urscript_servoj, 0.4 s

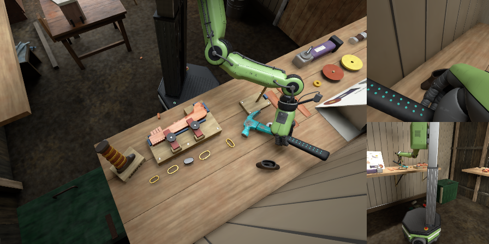R joints 21 40 69 -76 114, 532 -591 886, 49 -10 -87, -39 -91 -11, 25, tips 14 23 124, 23 63 125, 5 63 125, -10 43 56. Torso joints 753. Base. Camera 213 -961 1623, -12 42 -90, 97 26 -1
servoj([0.3733, 0.6902, 1.1979, -1.3339, 1.9944])
rq_move(190)
set_thumb([0.014, 0.023, 0.124])
set_index([0.023, 0.063, 0.125])
set_middle([0.005, 0.063, 0.125])
set_ring([-0.010, 0.043, 0.056])
set_torso([0.753])
set_base([0.000, 0.000, 0.0000])

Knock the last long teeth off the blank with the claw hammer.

servoj([0.1880, 0.7763, 1.4606, -1.3507, 2.2404])
rq_move(229)
set_thumb([0.018, 0.053, 0.114])
set_index([0.022, 0.048, 0.120])
set_middle([0.005, 0.048, 0.119])
set_base([0.000, 0.000, -0.0003])
